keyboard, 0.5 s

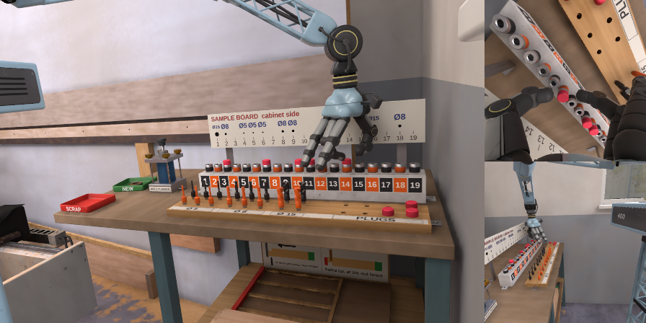R 258 198 877, 3 100 1, -90 3 -44, 38, tips 0 -32 158, 30 120 161, 0 29 160, -30 119 162. Base. Camera 311, -2 20 98, 99 10 0

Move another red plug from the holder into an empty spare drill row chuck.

> d33 f19 s100 e2 x1 index 0 2 -2 ring 0 2 -2
